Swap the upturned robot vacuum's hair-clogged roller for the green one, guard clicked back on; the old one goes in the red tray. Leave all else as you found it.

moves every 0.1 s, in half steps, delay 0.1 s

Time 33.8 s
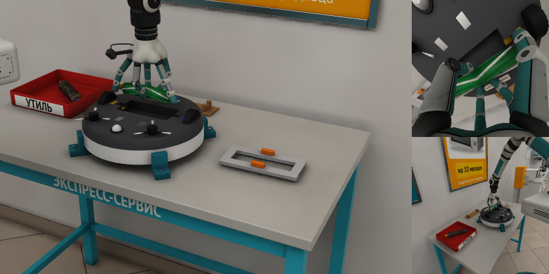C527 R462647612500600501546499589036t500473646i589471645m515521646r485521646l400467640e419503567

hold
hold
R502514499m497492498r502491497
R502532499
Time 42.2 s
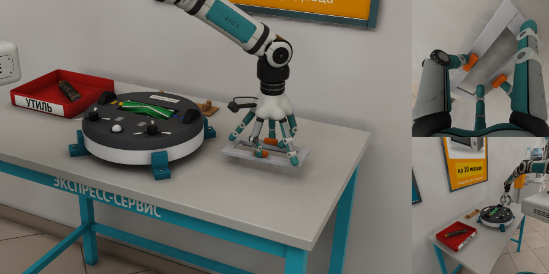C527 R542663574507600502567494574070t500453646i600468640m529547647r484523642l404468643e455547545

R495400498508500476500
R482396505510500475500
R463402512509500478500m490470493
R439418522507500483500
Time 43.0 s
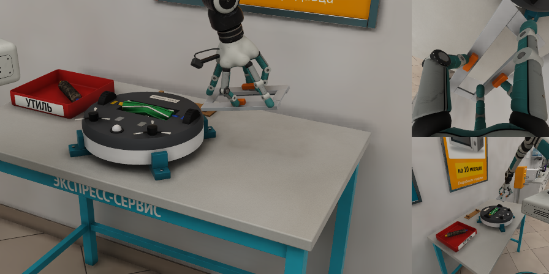C527 R524633582529595511564472572070t500453646i600468640m530546647r484523642l404468643e438506545

R402494541501500511500
R402498541501500511500
R403500543499500512500
R403502543499502512500
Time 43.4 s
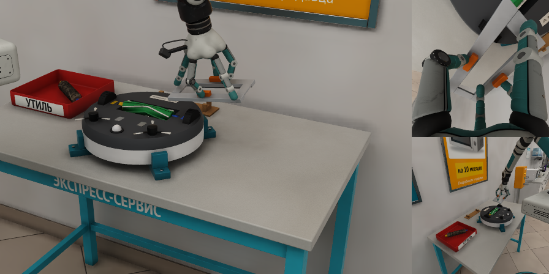C527 R503632591523597511566476572070t500453646i600468640m530546647r484523642l404468643e429498548

R404508540497502513500
R406514539496500513500
R406520541494500514500
R410530539493500517500
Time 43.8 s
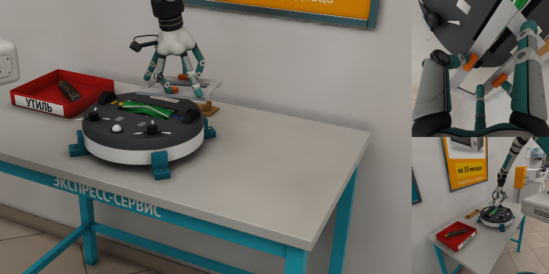C527 R483635600514599508568484572070t500453646i600468640m530546647r484523642l404468643e422495554

R415538536491500518500
R431538528490500516500
R454532519491500513500
R475520508
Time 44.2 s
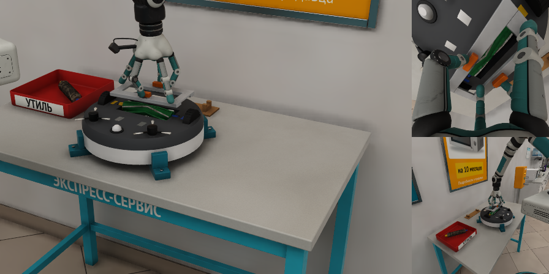C527 R466643607503600501569497572070t500453646i600468640m530546647r484523642l404468643e419499562

R492506502499500503500
hold
hold
hold
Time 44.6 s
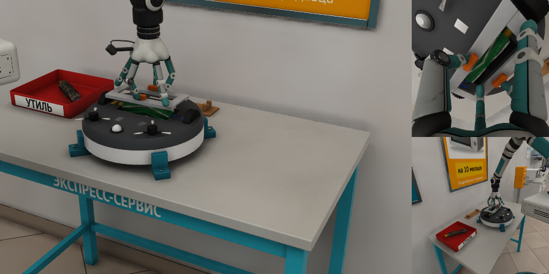C527 R464645608500600500569500572070t500453646i600468640m530546647r484523642l404468643e420501565

hold
R503498496
R504498494
hold
hold
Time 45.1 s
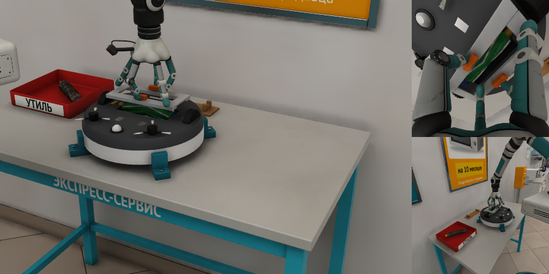C527 R464645608500600500569500572070t500453646i600468640m530546647r484523642l404468643e420501564

hold
R499514498
R499530498
R499534498t500520495m490470492
R499526498
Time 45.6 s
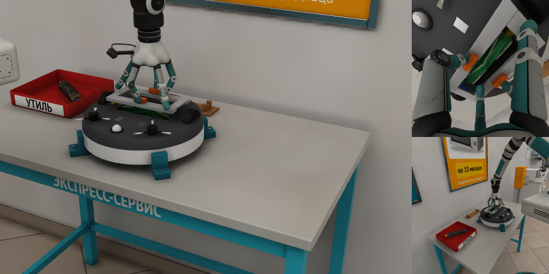C527 R464648608500600500569500572070t500453646i600468640m530546647r484523642l404468643e421503566

R498520496
R498516496
R501508497t500521494m488473493
Rm487472492
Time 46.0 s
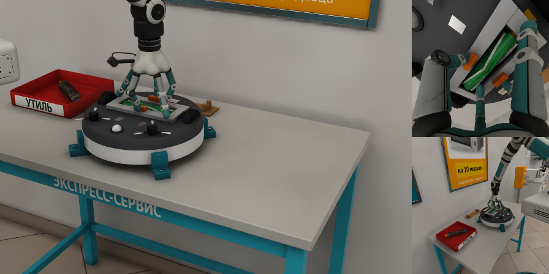C527 R464653608500600500570500572071t500453646i600468640m532545647r484523642l404468643e423506567

hold
hold
R498510496
R498516496
R498522496
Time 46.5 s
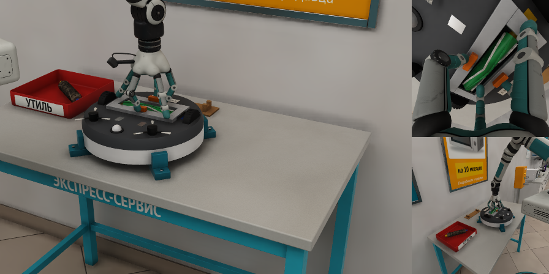C527 R464653608500600500569500572070t500453646i600468640m531545646r484523642l404468643e423507568

R500528496t500523493m485477495
R498528496
R499528498
R501520497
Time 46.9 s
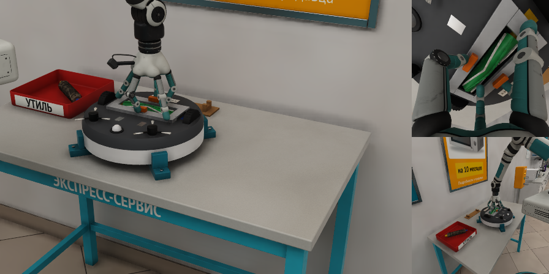C527 R464654608500600501569499572070t500453646i600468640m531546645r484523642l404468643e424508568

R501510497
R501500497
R501494497
R502492499
